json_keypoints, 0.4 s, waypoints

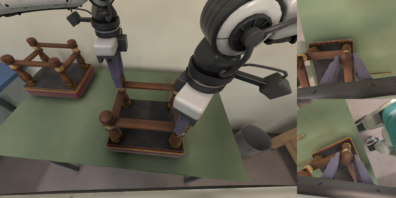R 299 -104 227, 0 0 -100, -78 63 0, 40. L 484 96 227, 0 1 -100, 100 -5 0, 40. Base. Camera 145 -2 540, 62 -2 -79, -3 -100 0
{"right": {"points": [298.5, -103.8, 346.8, 322.1, -123.0, 226.9, 275.4, -84.9, 226.7]}, "left": {"points": [483.8, 95.0, 346.6, 514.1, 94.0, 226.6, 453.8, 97.3, 226.6]}, "base": [0.0, 0.0, 0.000]}

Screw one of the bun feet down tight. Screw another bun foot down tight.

{"right": {"points": [300.5, -103.1, 346.8, 297.8, -128.3, 226.8, 302.0, -77.7, 226.8]}, "left": {"points": [484.3, 95.0, 346.6, 497.3, 74.1, 226.4, 470.6, 117.3, 226.7]}}
